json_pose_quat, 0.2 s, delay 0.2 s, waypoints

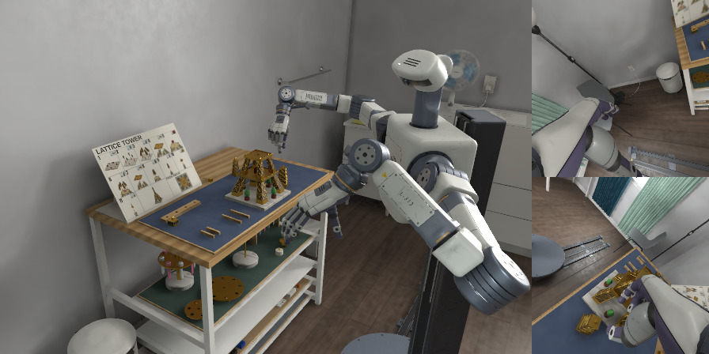R 430 -526 191, -1 -3 -100, 33 94 -3, 25, tips 15 19 125, 15 75 125, 6 44 74, -10 40 66, -22 39 59. L 405 363 299, 0 0 -100, -100 0 0, 96, tips 15 12 123, 21 -106 124, 4 -106 125, -13 -107 122, -28 -104 102. Base. Camera 530 1212 806, -2 -92 -40, -100 2 1
{"right": {"position": [0.430, -0.526, 0.191], "rotation": [0.004, -0.169, -0.986, 0.017], "gripper": 0.025, "thumb": [0.015, 0.019, 0.125], "index": [0.015, 0.075, 0.125], "middle": [0.006, 0.044, 0.074], "ring": [-0.010, 0.040, 0.066], "little": [-0.022, 0.039, 0.059]}, "left": {"position": [0.405, 0.363, 0.299], "rotation": [0.000, 0.707, -0.707, 0.001], "gripper": 0.096, "thumb": [0.015, 0.012, 0.123], "index": [0.021, -0.106, 0.124], "middle": [0.004, -0.106, 0.125], "ring": [-0.013, -0.107, 0.122], "little": [-0.028, -0.104, 0.102]}, "base": [0.000, 0.000, 0.000]}

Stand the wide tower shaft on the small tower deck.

{"right": {"position": [0.423, -0.532, 0.133], "rotation": [0.000, -0.125, -0.992, 0.000], "gripper": 0.027, "thumb": [0.015, 0.018, 0.125], "index": [0.015, 0.076, 0.125], "little": [-0.021, 0.039, 0.059]}, "left": {"position": [0.406, 0.363, 0.299]}}
